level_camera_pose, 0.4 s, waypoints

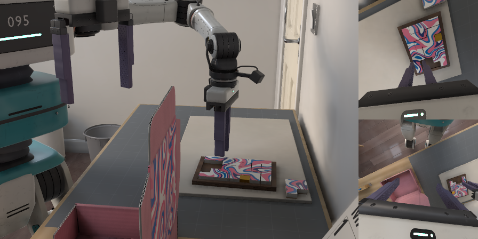R -148 210 806, 0 100 0, 64 0 77, 128. L 105 434 1063, 0 100 0, -35 0 -94, 28. Base. Camera 491, 0 32 95, 100 0 0
R463552452500600500564500577128 L526609516500600500465500406028 B500500500

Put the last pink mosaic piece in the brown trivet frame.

R463552451 L536607507500600500409500458067
